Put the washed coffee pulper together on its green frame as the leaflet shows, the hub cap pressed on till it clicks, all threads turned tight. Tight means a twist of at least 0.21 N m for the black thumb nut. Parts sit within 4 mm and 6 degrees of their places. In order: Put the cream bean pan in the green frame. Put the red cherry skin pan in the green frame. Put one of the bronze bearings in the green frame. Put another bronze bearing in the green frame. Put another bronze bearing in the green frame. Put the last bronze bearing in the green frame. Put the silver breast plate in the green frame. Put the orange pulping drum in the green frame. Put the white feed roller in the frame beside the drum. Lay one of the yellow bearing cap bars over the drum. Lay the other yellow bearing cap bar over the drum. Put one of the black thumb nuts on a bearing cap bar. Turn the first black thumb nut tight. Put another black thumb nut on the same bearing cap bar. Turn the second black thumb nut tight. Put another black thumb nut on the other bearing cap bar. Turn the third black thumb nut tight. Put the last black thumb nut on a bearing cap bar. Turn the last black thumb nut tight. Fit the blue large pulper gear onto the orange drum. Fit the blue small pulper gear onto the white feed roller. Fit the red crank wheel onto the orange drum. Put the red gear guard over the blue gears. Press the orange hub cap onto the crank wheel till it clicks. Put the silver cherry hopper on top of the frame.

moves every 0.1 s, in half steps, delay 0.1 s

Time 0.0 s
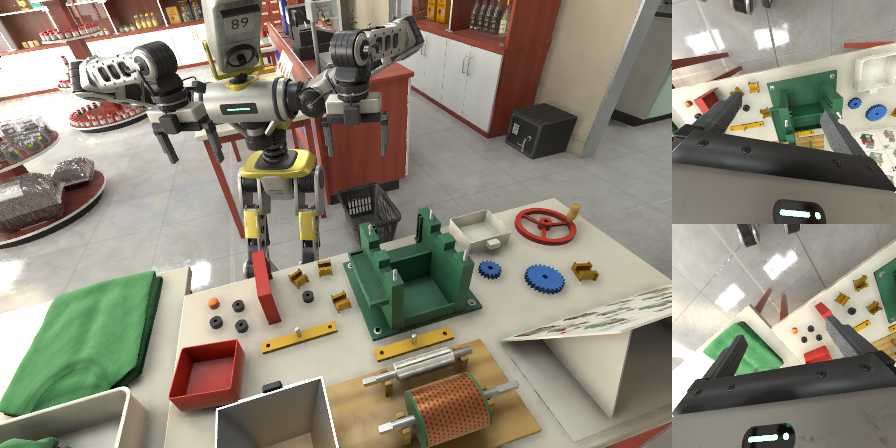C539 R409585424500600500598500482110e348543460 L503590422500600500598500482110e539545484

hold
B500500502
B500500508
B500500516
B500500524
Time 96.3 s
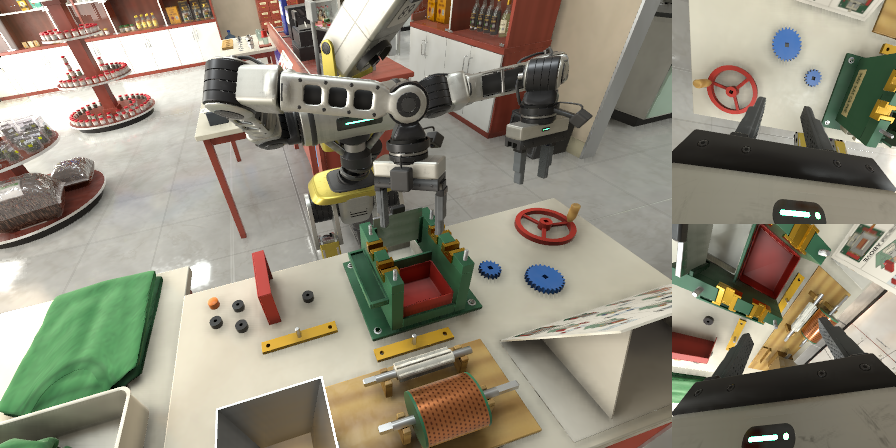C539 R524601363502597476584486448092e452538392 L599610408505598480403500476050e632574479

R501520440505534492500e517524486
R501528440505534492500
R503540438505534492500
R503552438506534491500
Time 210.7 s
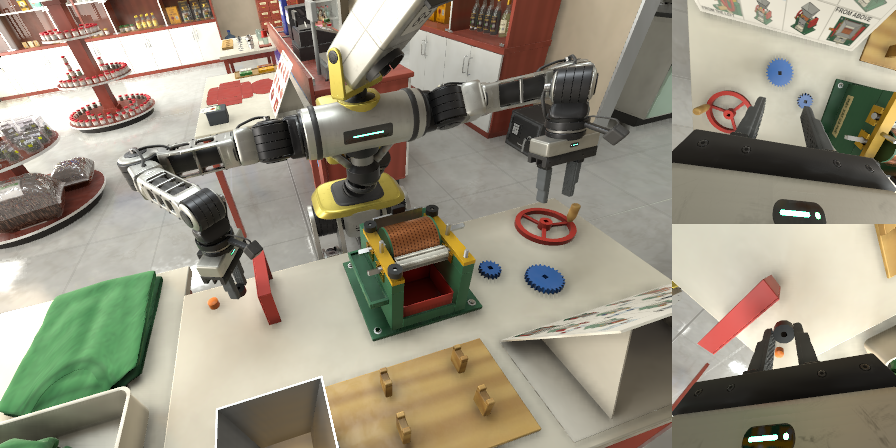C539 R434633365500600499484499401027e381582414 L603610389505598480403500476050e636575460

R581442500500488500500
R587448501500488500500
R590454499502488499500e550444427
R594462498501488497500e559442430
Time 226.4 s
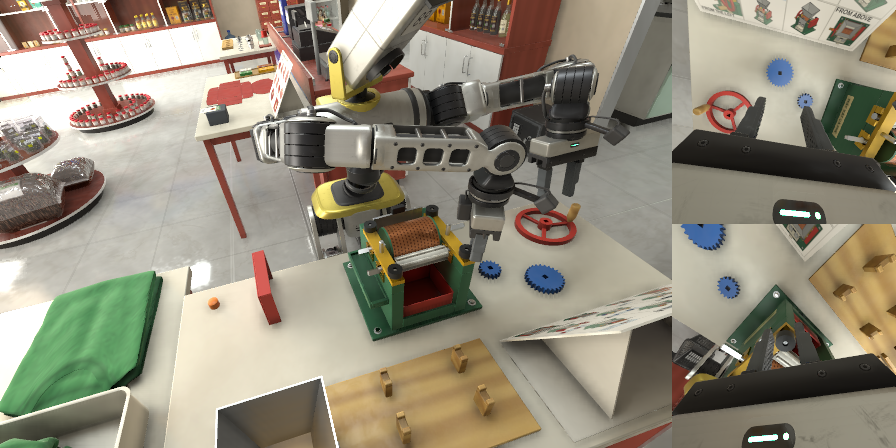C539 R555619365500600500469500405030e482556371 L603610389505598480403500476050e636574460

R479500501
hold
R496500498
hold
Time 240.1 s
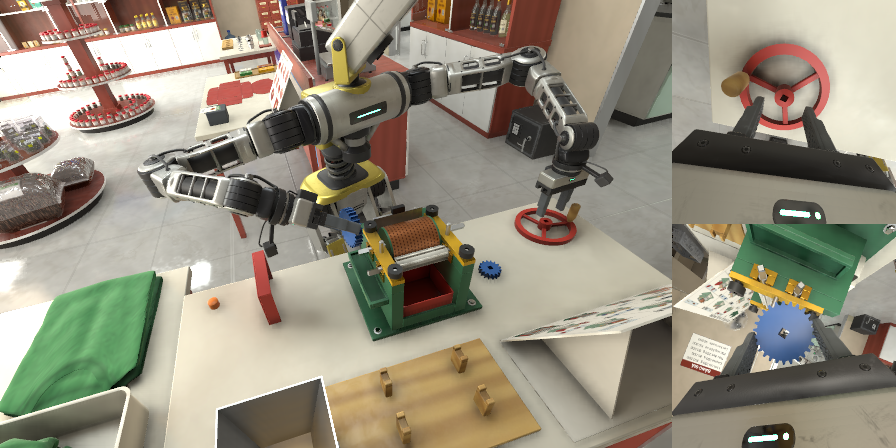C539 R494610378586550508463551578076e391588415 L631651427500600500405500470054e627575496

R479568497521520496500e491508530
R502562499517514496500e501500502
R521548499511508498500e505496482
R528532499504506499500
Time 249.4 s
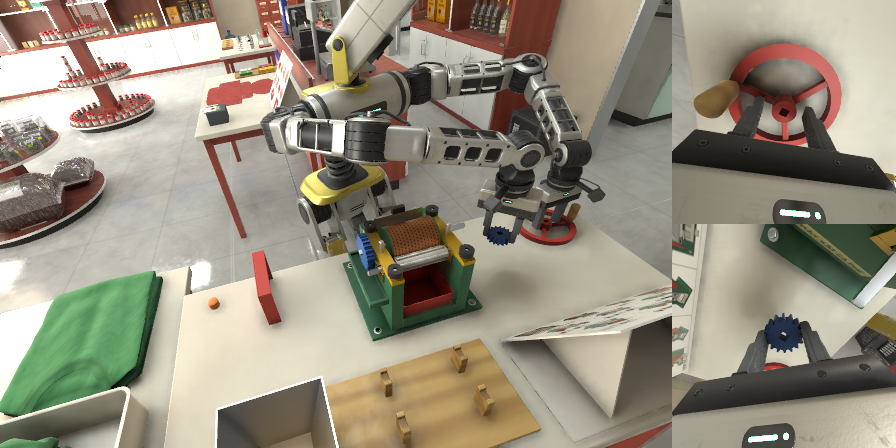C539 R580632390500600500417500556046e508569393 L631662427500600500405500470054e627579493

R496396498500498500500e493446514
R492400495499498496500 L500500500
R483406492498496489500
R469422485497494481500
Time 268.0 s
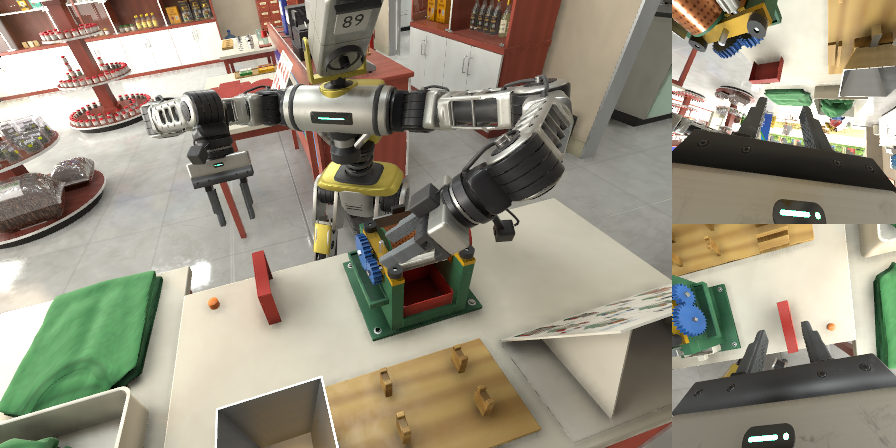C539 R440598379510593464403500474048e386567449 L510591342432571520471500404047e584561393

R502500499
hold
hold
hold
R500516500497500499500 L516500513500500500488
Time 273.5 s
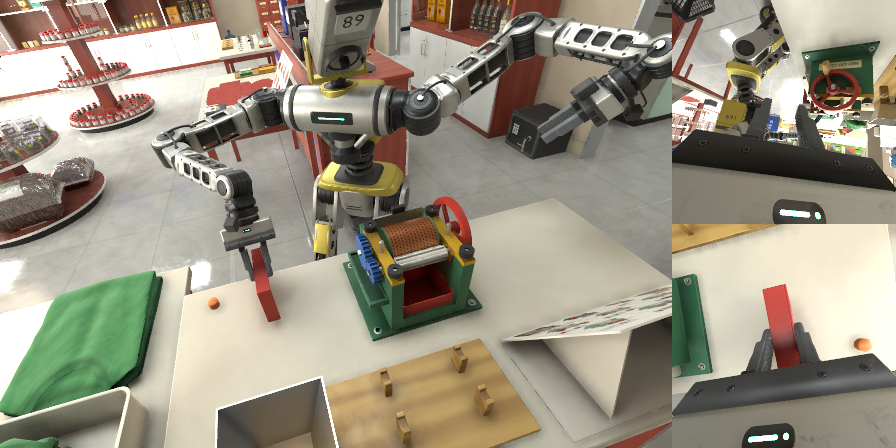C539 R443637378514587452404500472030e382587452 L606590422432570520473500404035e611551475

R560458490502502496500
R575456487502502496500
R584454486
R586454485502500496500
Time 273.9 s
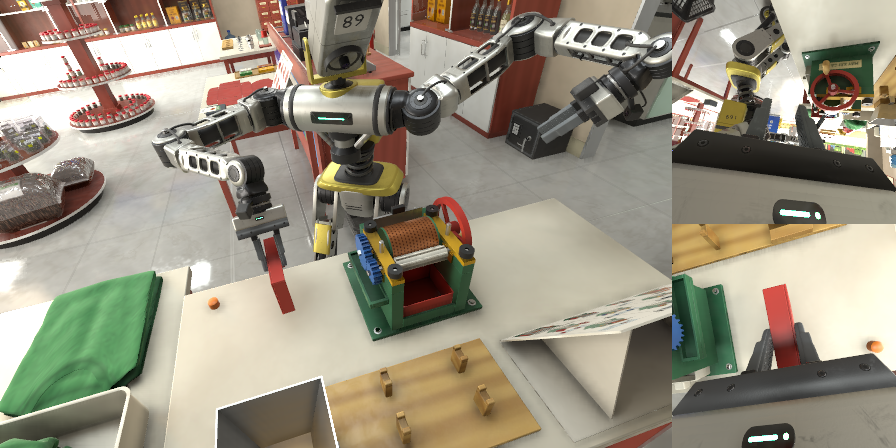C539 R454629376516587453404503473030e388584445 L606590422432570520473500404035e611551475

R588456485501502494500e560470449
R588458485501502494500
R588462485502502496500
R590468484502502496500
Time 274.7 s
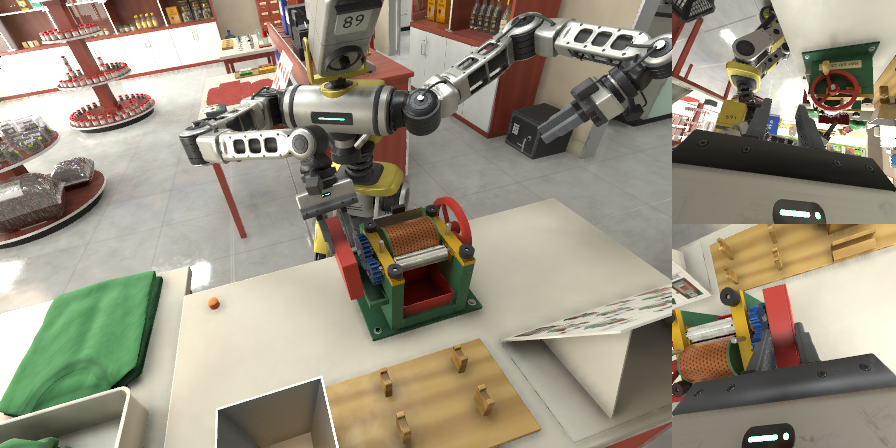C539 R495614369520587455404509475030e421575424 L606590422432570520473500404035e611551475

R519498497
hold
hold
hold
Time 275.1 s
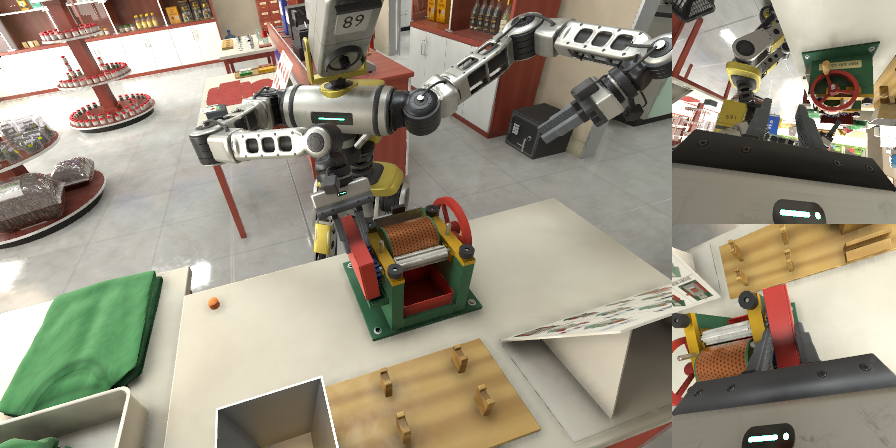C539 R499614368521587456404511476030e423575423 L606590422432570520473500404035e611551475

R501500502
R507502503
R509502503
R509502503
R509502503
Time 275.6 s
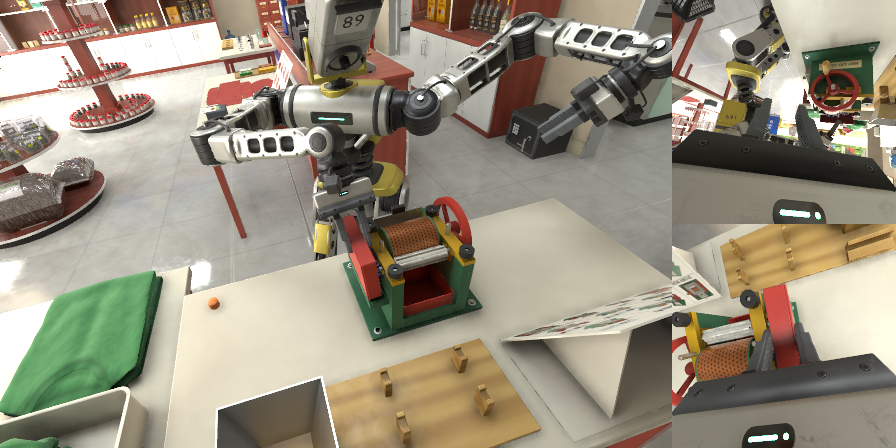C539 R500614369521587456404511476030e423575423 L606590422432570520473500404035e611551475

R507506503
R503508501
R498504497
R496500493
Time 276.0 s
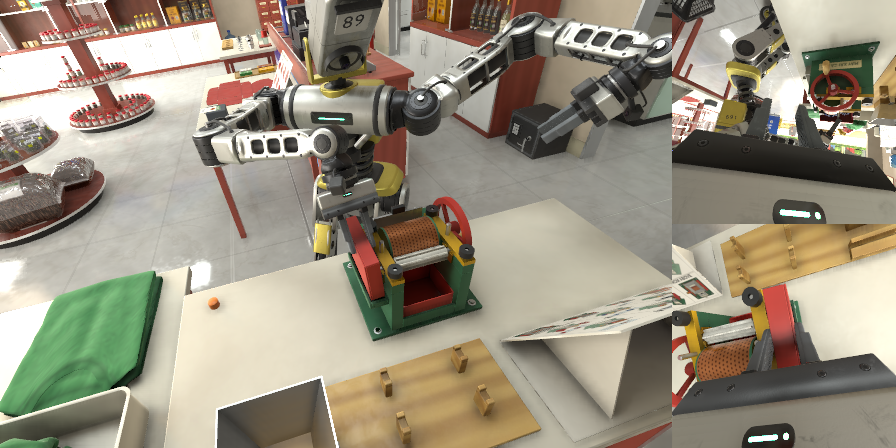C539 R501616369521587456404510476030e424576423 L606590422432570520473500404035e611551475

R497500492
R501502497498500504500
R504502499494500509500
R507502503493500512500
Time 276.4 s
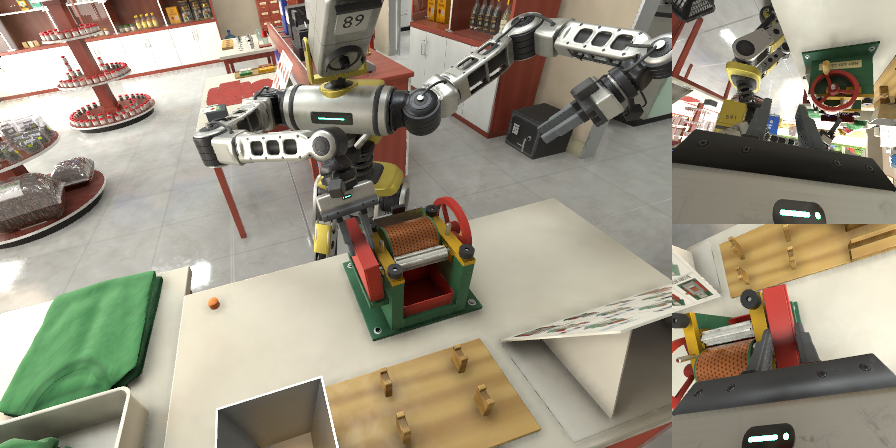C539 R501616368519587455403509476030e426575423 L606590422432570520473500404035e611551475

R507502503493500512500
R507502503494500509500
R506502501495500508500
R504504502
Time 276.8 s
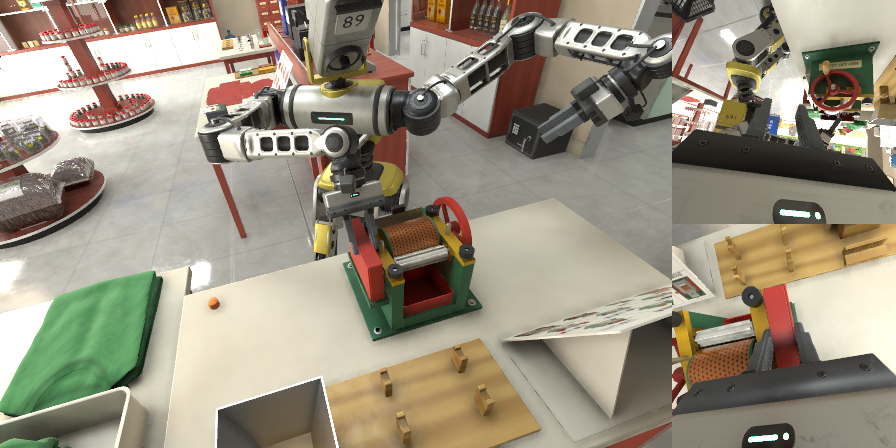C539 R503617369513587452403501476030e429574422 L606590422432570520473500404035e611551475

R502506503
R502508503
R502504503502500499500
R501504502
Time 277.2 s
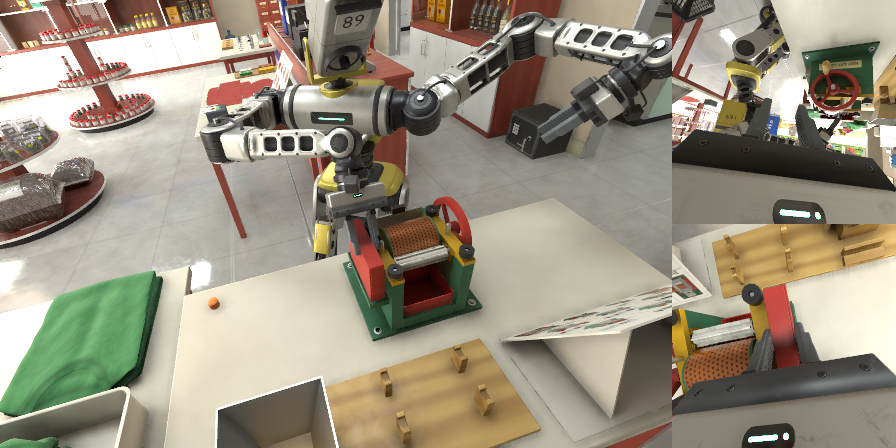C539 R503618369512586451403499476030e429574422 L606590422432570520473500404035e611551475

hold
hold
R500500500500500500500
hold
hold
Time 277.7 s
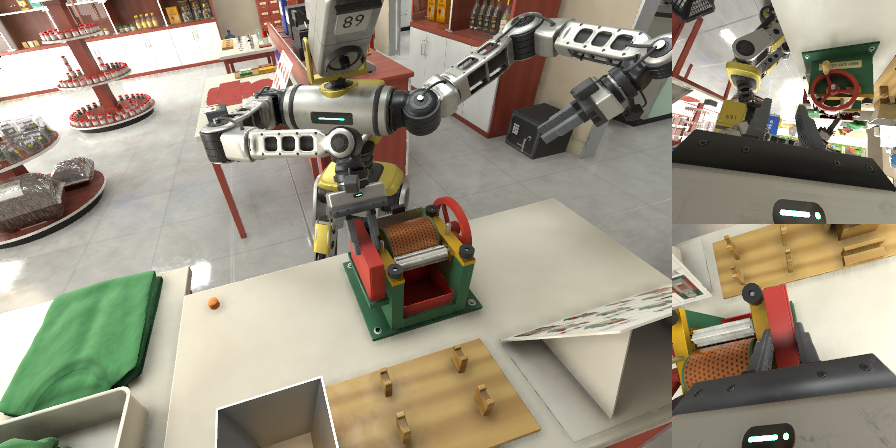C539 R503618369512586450403499476030e429574422 L606590422432570520473500404035e611551475

hold
R500500500500500500510
R500500500500500500505
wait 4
R499496503 L494502502
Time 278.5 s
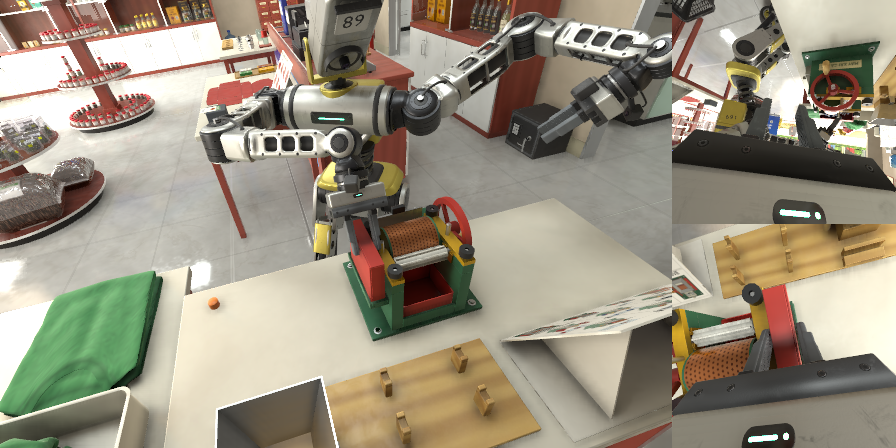C539 R503618369512586450403499476035e429574422 L606590422432570520473500404035e611551475

R496482512502498499500 L478510507
R489468524 L457518514
R475464528 L431526519
R456468531 L413532521499500498500e483508547
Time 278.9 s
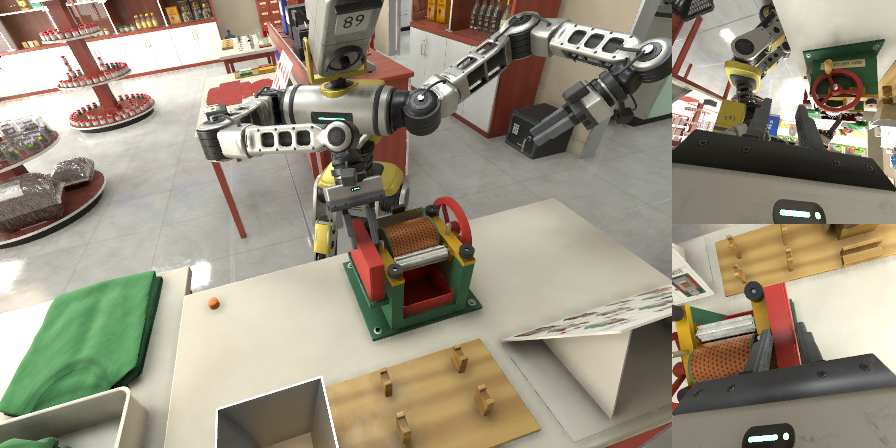C539 R502614372513586451403500475035e427572423 L601592423432570520472500404035e609551478

R434474534 L404530517496502498500e496538545
R417478537 L401524510496504498500e506552534
R409478540 L399518499495508496500e510540512
R406478540 L397512488492510495500e522548490
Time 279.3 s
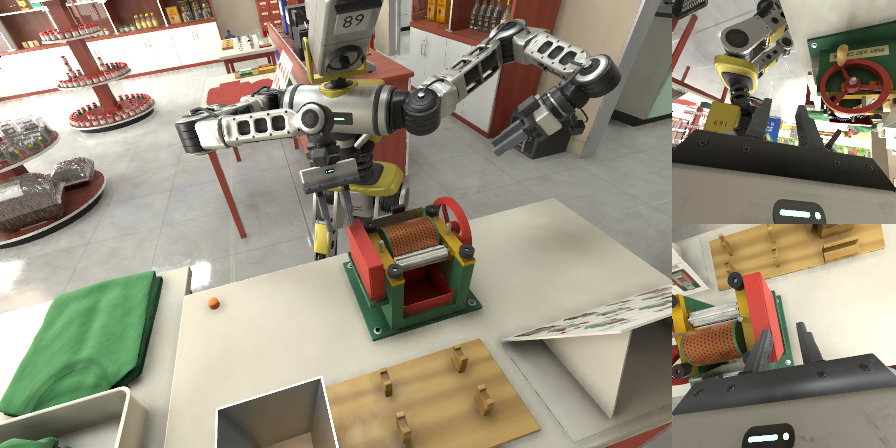C539 R489608380513586451403500475035e413569428 L581599427433572520471499404035e608557487

R405478541 L399504480488512493500e534552464
R408478541 L400498472487514492500e535528437
R408478541 L403492465487514492500e531504413
R405480541 L406488461487516492500
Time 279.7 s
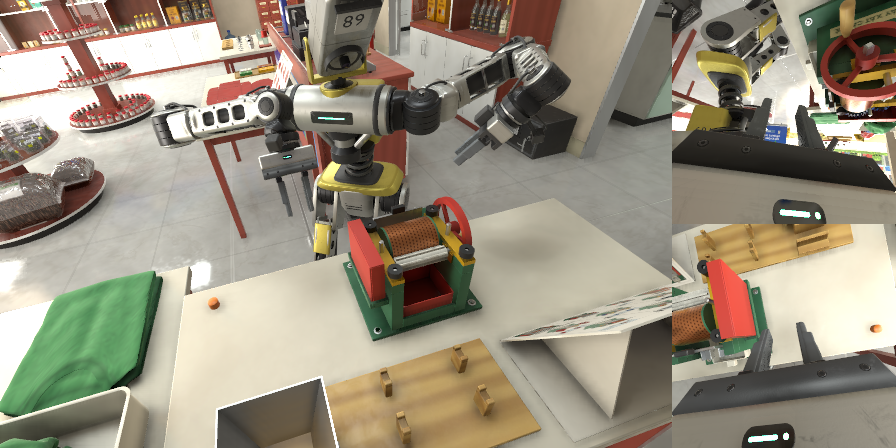C539 R468602389513586451403500475035e394569440 L559600423439577520462494408035e614565480

R406478540 L404488460487516492500
R413480538 L410490461488516493500
R431484530 L427492469491512494500
R448488522 L443494475492510495500
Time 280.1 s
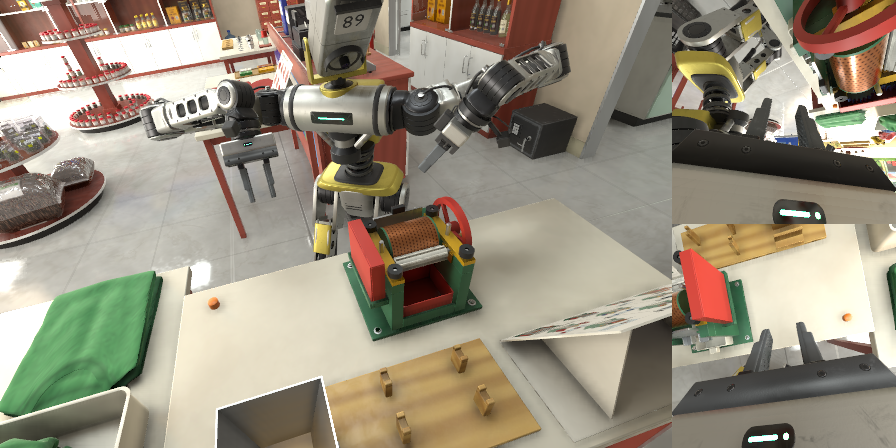C539 R446597398513586451403500475035e378571460 L537598414449583520449489415035e619565446

R454488521 L451496477492510495500
R453490519 L454496477493508497500
R457490518 L457498478493508497500e445610361
R460490516 L459500477492508498500e430590381
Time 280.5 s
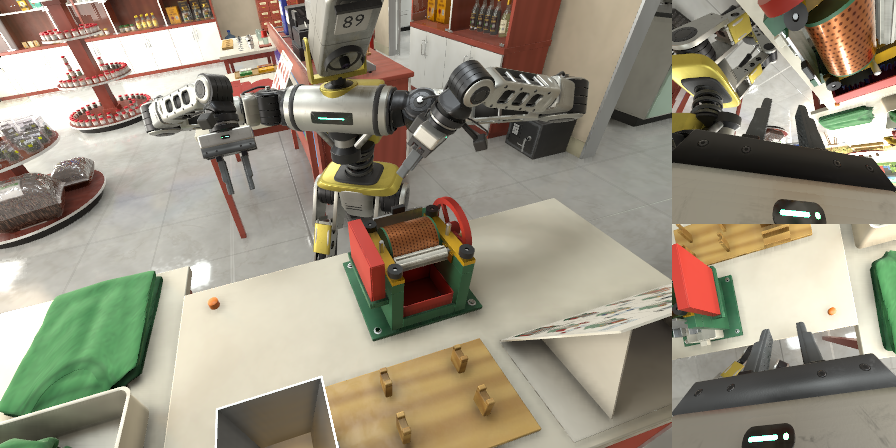C539 R437595402513586451403500475035e374572468 L527597410453586519443487419035e615577425

R460490516 L458500480492508495500e433550408
R459490517 L459500481494508494500e436522427
R449488524 L449502473490512492500e429512427
R431484530 L429508460485518491500e402504419
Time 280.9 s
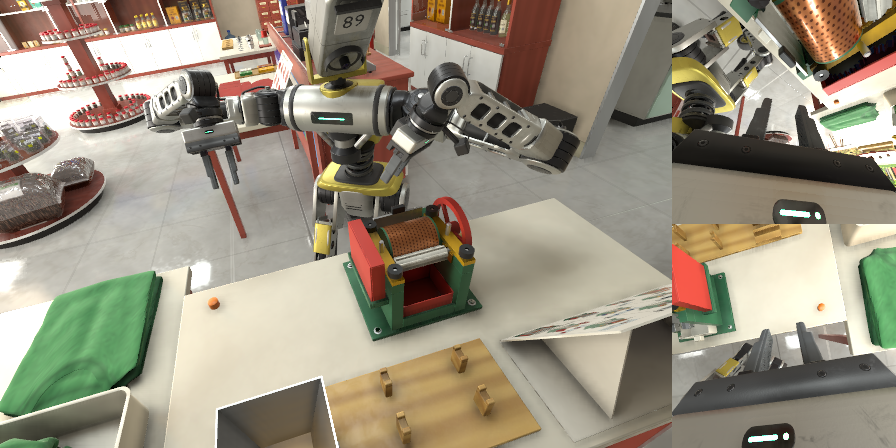C539 R426592407513586451403500475035e370574480 L517597404458589517437485424035e596591399

R429484530 L413510451482524488500e399478425
R443488523 L410512449480526484500e409456440
R467492515 L415516446479526485500e410458454
R487496506e499502510 L416518445479526485500e412458464
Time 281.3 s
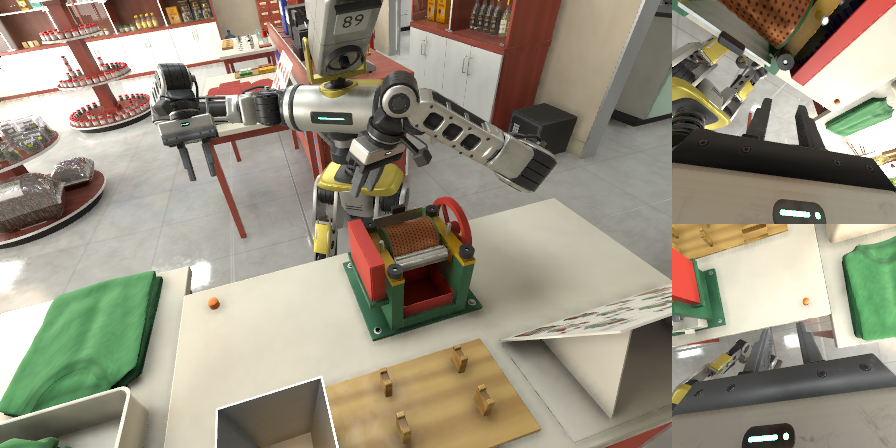C539 R413589412513586451403500475035e369575492 L498600394470595511422483439035e574584384

Re501496502 L415520446480526487500e416454474
R500500500 L413522444480526487500e411460481
L416530445480526487500e410478487
L417538446481524489500
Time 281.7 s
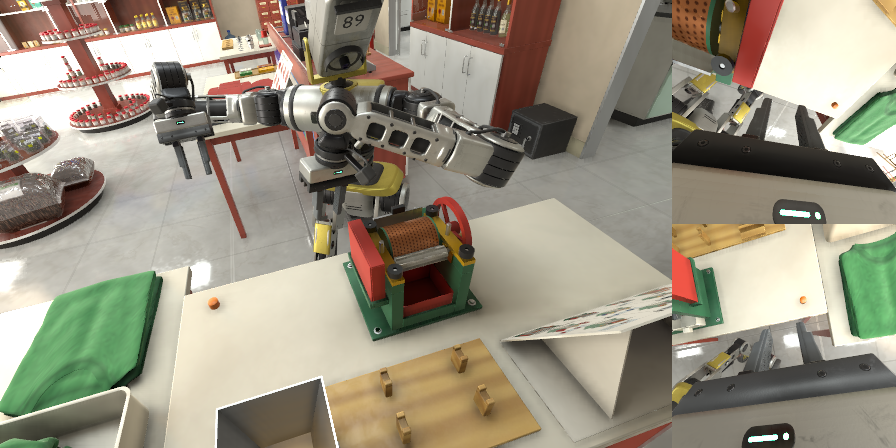C539 R412589413513586451403500475035e369575492 L480604382483599501410485458035e554576380

L421546451481522489500
L423556455483522489500
L425564458485520491500
L429570460486518493500
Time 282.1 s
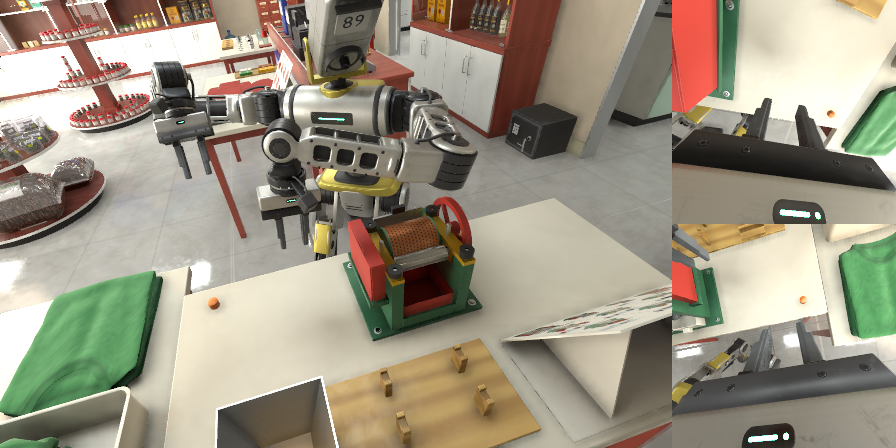C539 R412589413513586451403500475035e369575492 L462615371492599491403490476035e535578380

L433574463486518493500
L435578466487518492500
L436576468487516492500
L436574468488516493500
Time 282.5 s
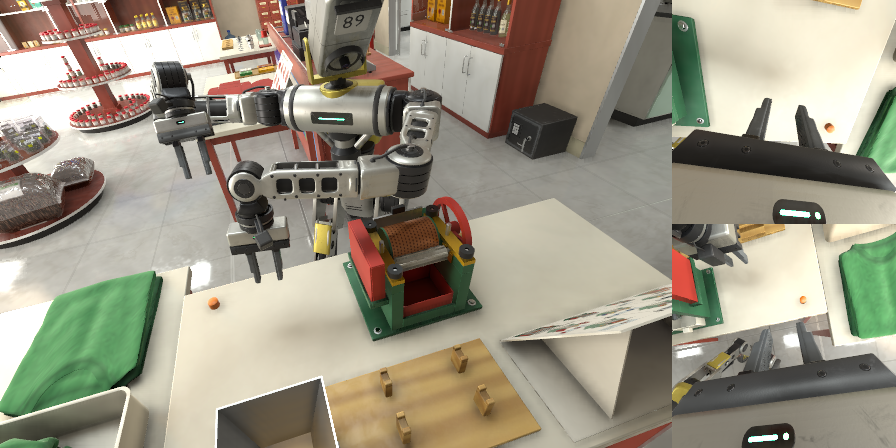C539 R412589413513586451403500475035e369575492 L449629364497598482401495488035e522581383

L445564471490514495500
L462548479492510495500
L478530488496506498500
hold
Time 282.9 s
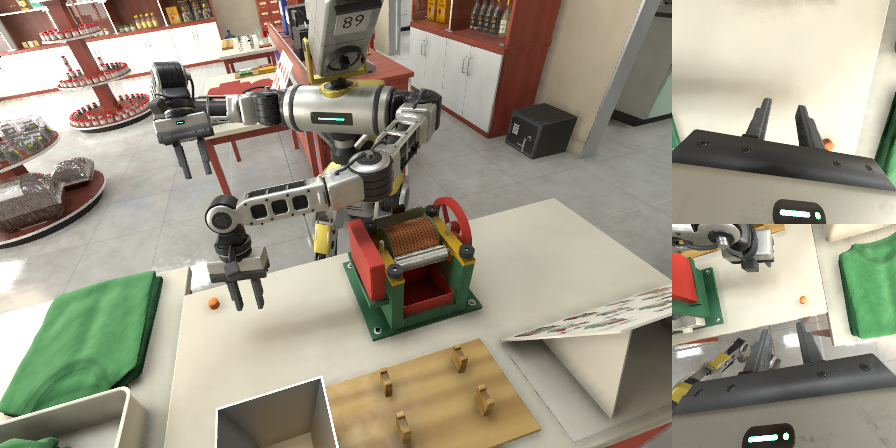C539 R412589413513586451403500475035e369575492 L437643358501597474400501499035e506587391

hold
L501502497
hold
hold
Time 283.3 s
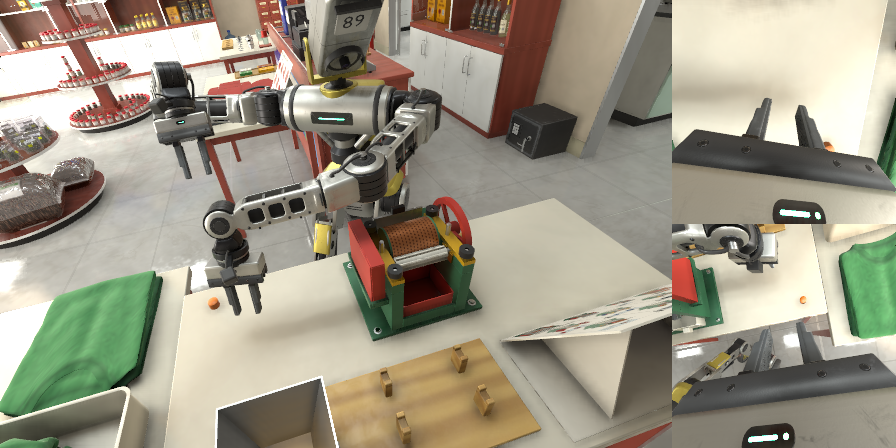C539 R412589413513586451403500475035e369575492 L437644357501597474400501499035e505587392

L516486506
L536470512
L557454518
L571444525
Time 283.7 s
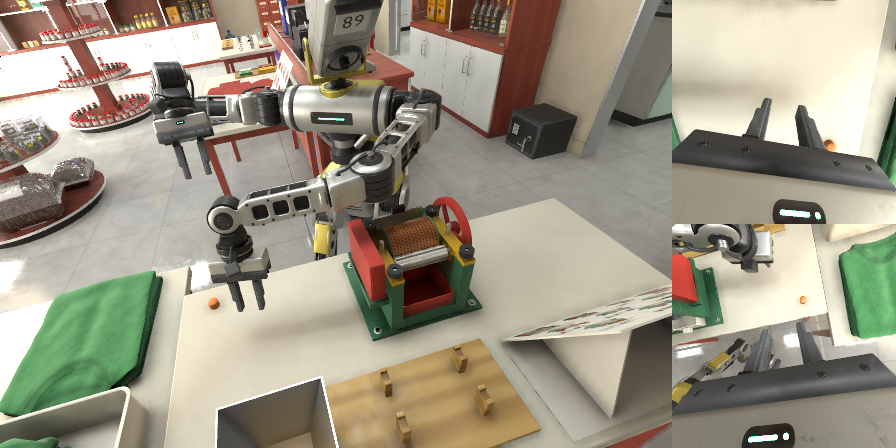C539 R412589413513586451403500475035e369575492 L440641359501597474400500499035e511585388

L580436527500500500500
L582434527
L582436527
L582434527
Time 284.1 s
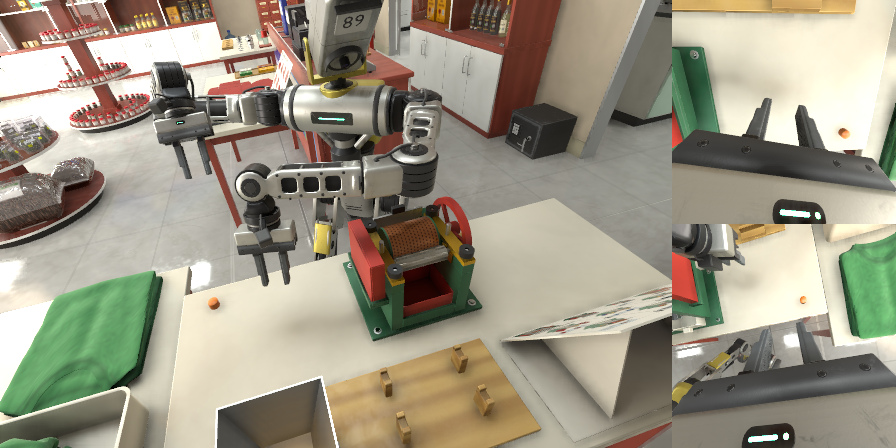C539 R412589413513586451403500475035e369575492 L459625365500596473400500499035e533578380

L582434527
L583436529e577458500
L586442530e579448508
L592448531e586450515
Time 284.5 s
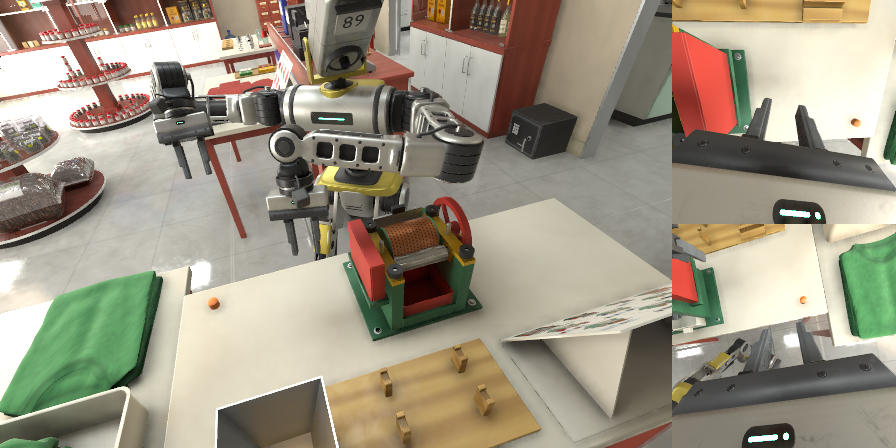C539 R412589413513586451403500475035e369575492 L475613371500596473400500499035e546572380

L595458531e592460521
L597466532e593476525
L601478534
L603486533
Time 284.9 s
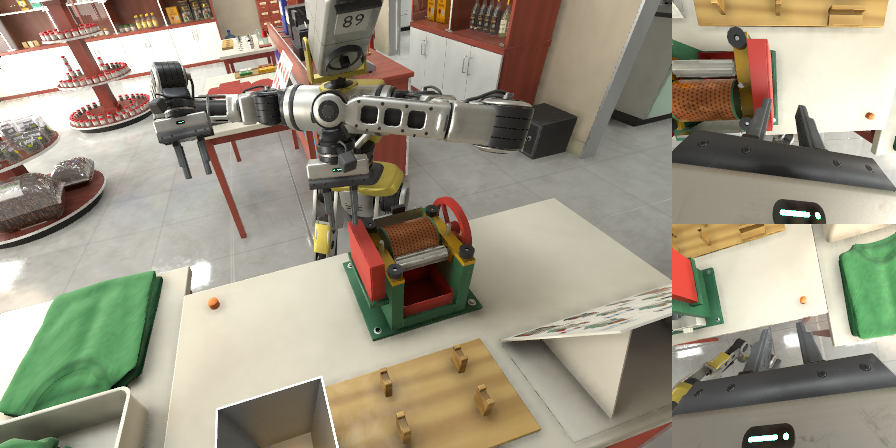C539 R412589413513586451403500475035e369575492 L498603379500596473400500499035e571564386

L603494530
L606500527
L607500521
L608500516
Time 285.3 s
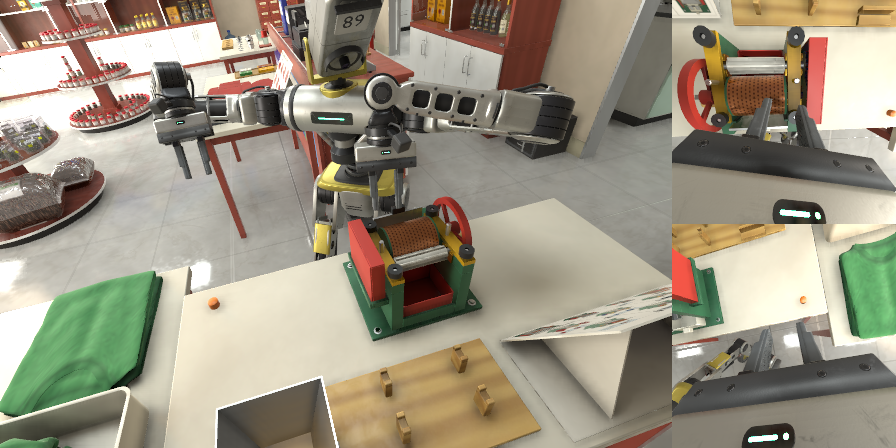C539 R412589413513586451403500475035e369575492 L518602384500596473400500499035e588567394

L609502510
L610502507
L608500511
L606498517
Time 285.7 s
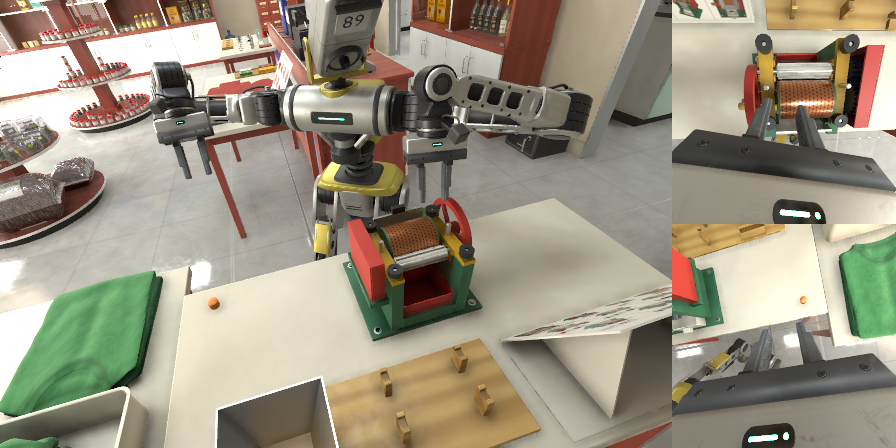C539 R412589413513586451403500475035e369575492 L542602387500596474400500499035e608575413

L605494525
L601494534
L598494541e524536618
L595490548e514518627
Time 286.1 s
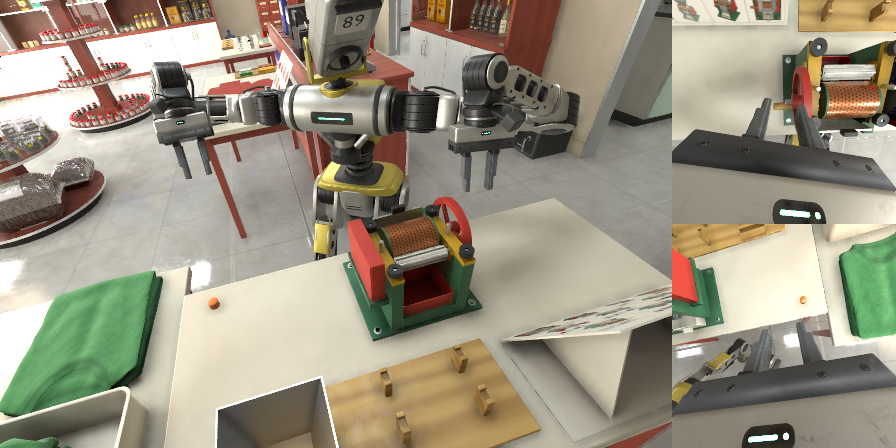C539 R412589413513586451403500475035e369575492 L565601393500596474400500499035e619585438

L593488554e502504635
L590486558e489496636
L589482556e478488627
L590482554e469482613
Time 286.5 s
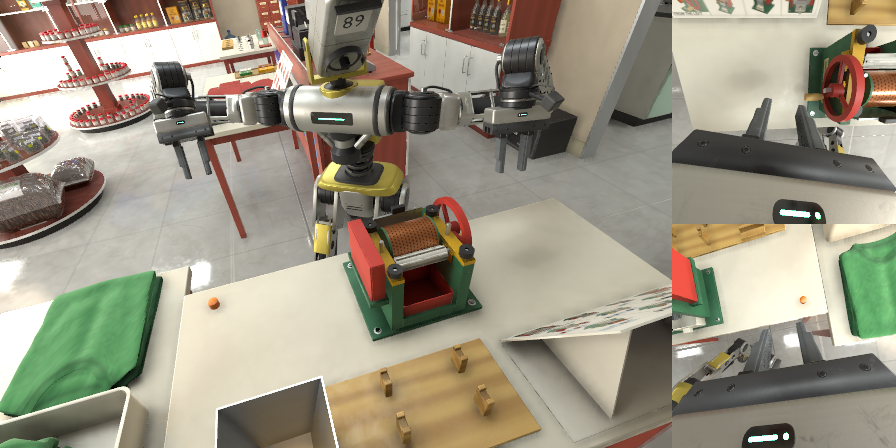C539 R412589413513586451403500475035e369575492 L588598406500596474400500499035e618586474

L589482549e471496583
L588482543
L570488531
L548492519
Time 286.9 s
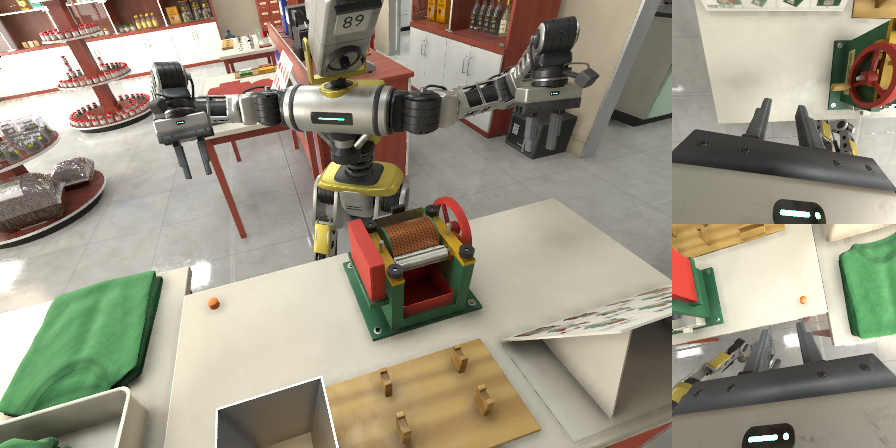C539 R412589413513586451403500475035e369575492 L605595415500596474400500499035e613586486

L524496508
hold
hold
hold
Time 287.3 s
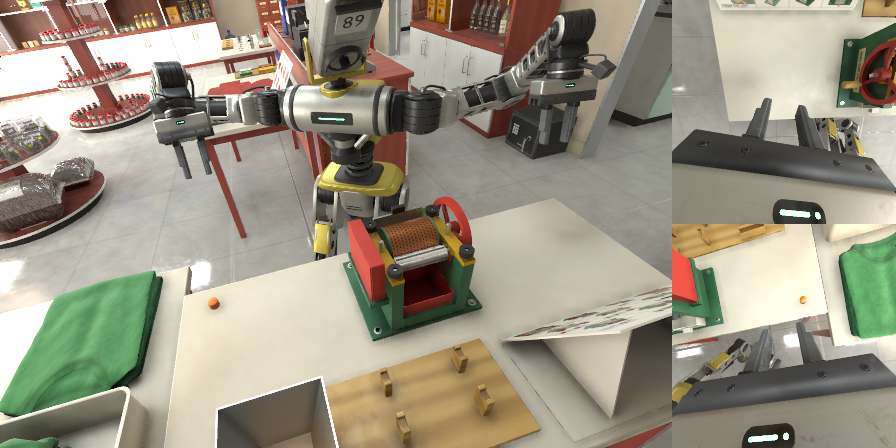C539 R412589413513586451403500475035e369575492 L612593418500596474400500499035e613587488

hold
B500500499
B500500490
B500500473
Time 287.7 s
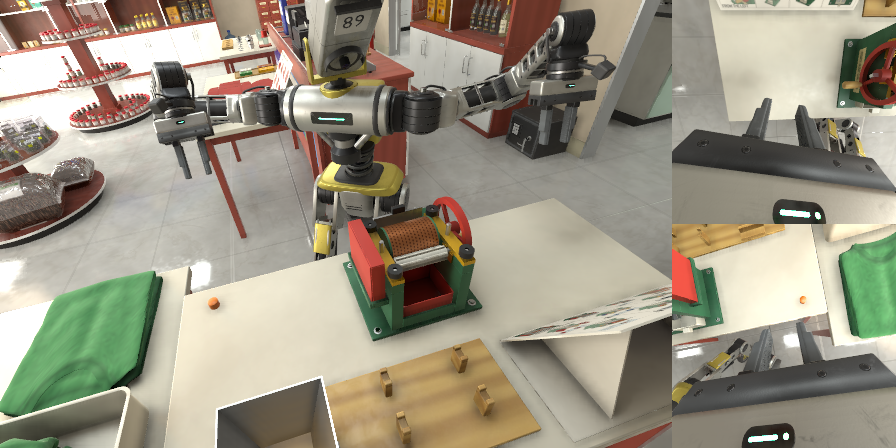C539 R412589413513586451403500475035e369575492 L612593418500597474400500500035e613587487

R498500501 L499500498 B500500456
R498500501500502500500 B500500444
R498500501 L499500498 B500500439
B500500441
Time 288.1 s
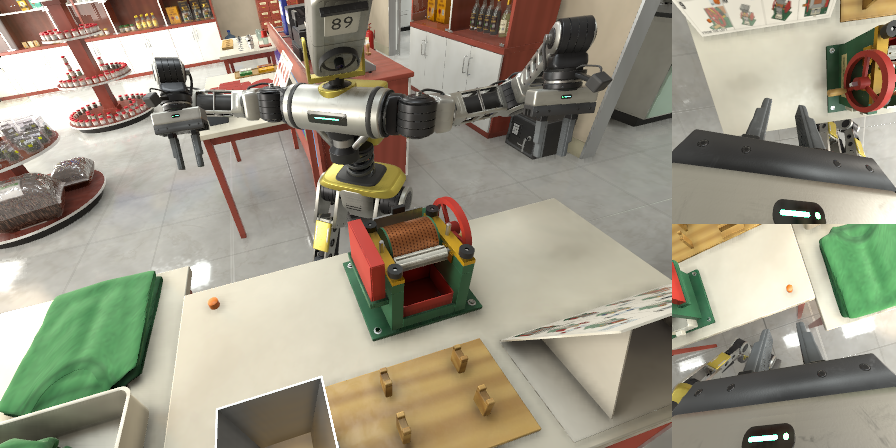C539 R401589429504586450400500493035e372575514 L599593400496597474401500516035e611587468

B500500450
B500500464
B500500482
R502500499
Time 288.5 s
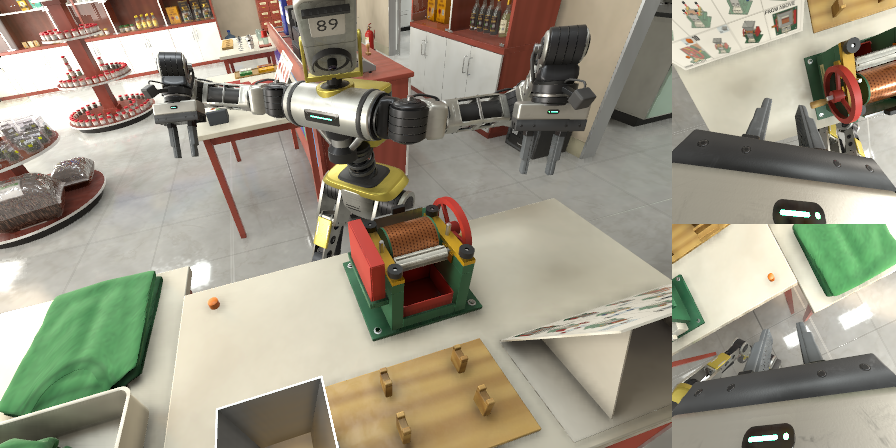C539 R395589440498586450400500504035e376575528 L588593389493597475404500527035e609587456

L503500501
hold
L501500502
hold
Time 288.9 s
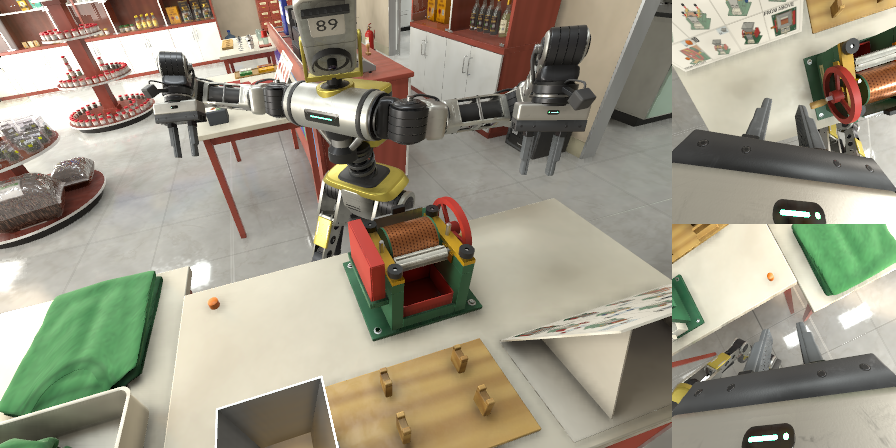C539 R395589440498586450400500504035e376575528 L589593389493597475404500527035e609587456

hold
L480504499500500500512
L456510498
L432516492
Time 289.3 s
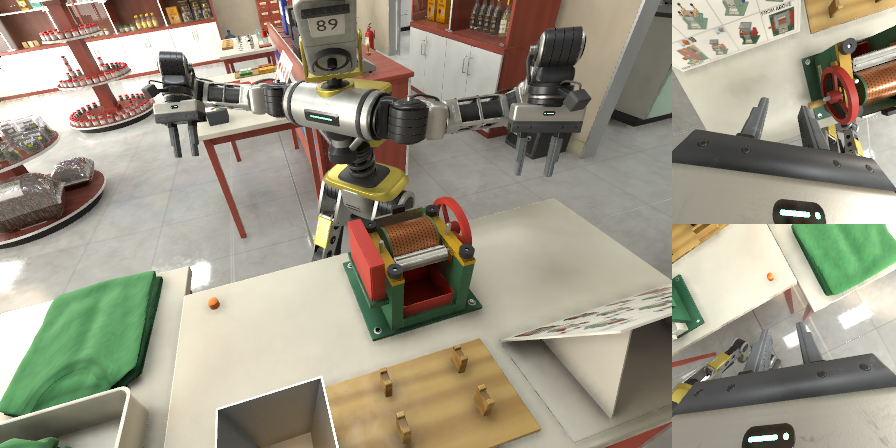C539 R395589440498586450400500504035e376575528 L584595389493597475404501527047e609587455

L415522484
L405524476
L404524470e504458445
L403522465e501450432
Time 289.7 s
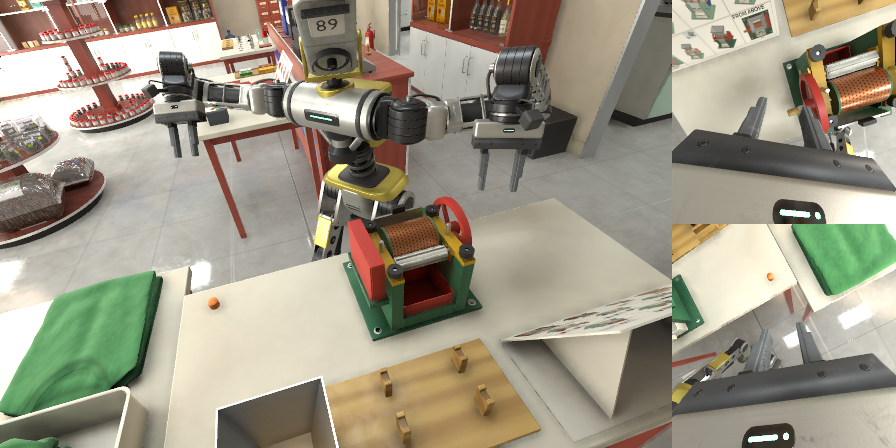C539 R395589440498586450400500504035e376575528 L564600384494597475404501527047e610580445

L403520465e496464410
L403518468
L400516472
L399512480
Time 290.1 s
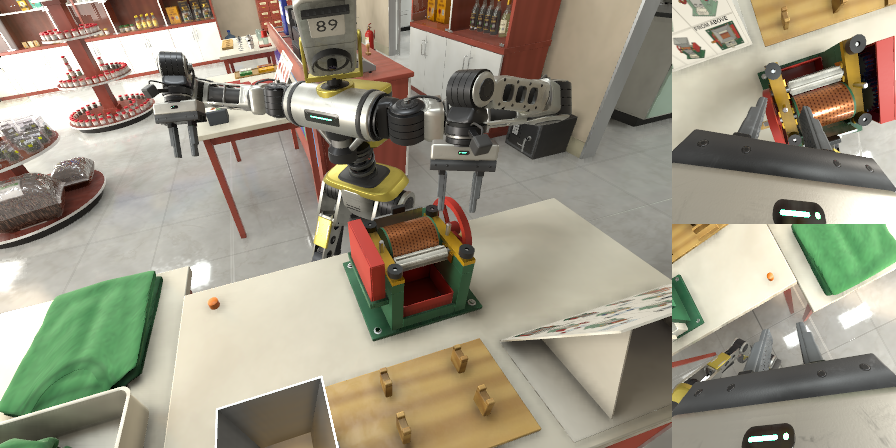C539 R395589440498586450400500504035e376575528 L543604377494597475404501527047e607574422

L398510486
L397510496
L396510506
Re501500502 L396508513e388542380
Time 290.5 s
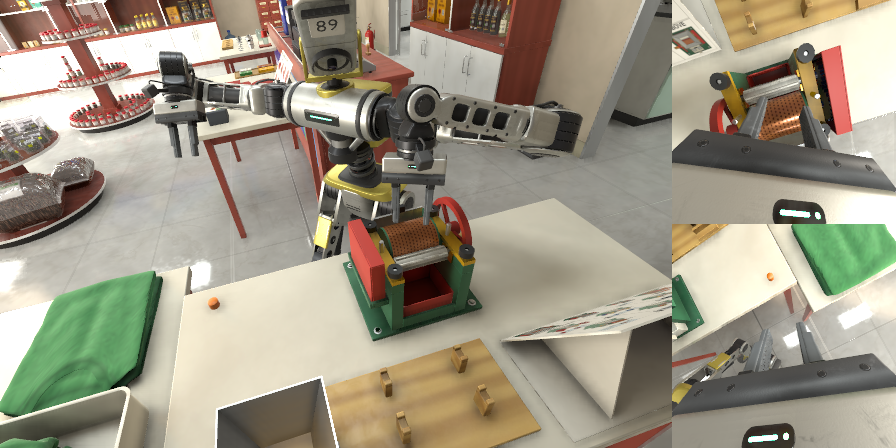C539 R395589440498586450400500504035e376575528 L520606376494597475404501527047e590580391

L397506517e380524399
L398504523e384502421
Re501496502 L399506528e388484442
L399506525e396466458
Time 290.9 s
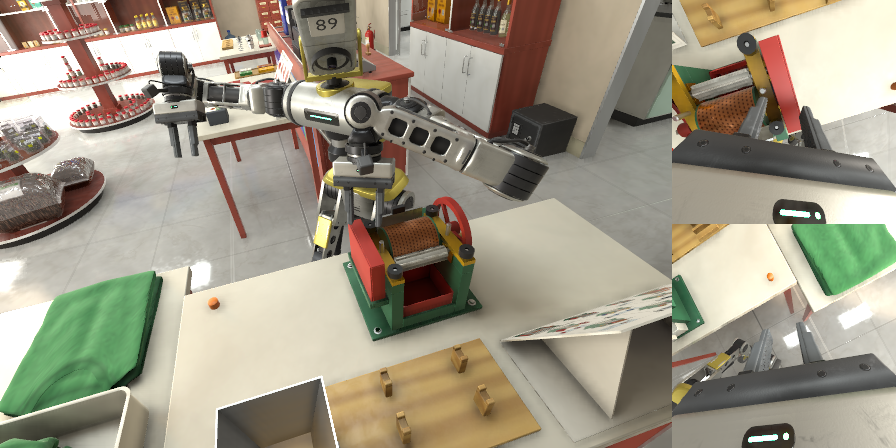C539 R395589440498586450400500504035e376575528 L500607380494597475404501527047e571583376

L398506519e404458470
L398506512e407452482
L396508506e412452490
L397516500e411472496
